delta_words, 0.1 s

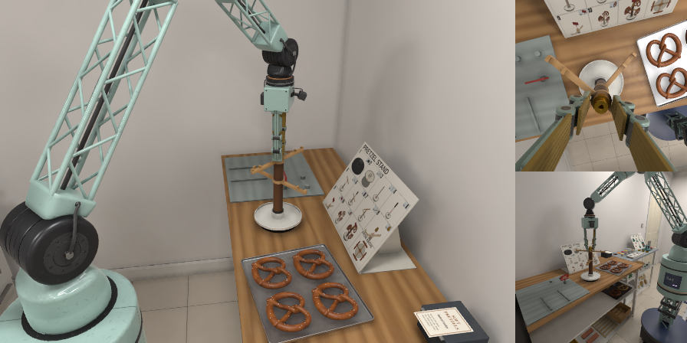R 65 569 1220, 0 100 0, -24 0 -97, 42. Base. Camera 862, -1 47 88, 100 2 0

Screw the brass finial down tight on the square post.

R close 14 B500500500
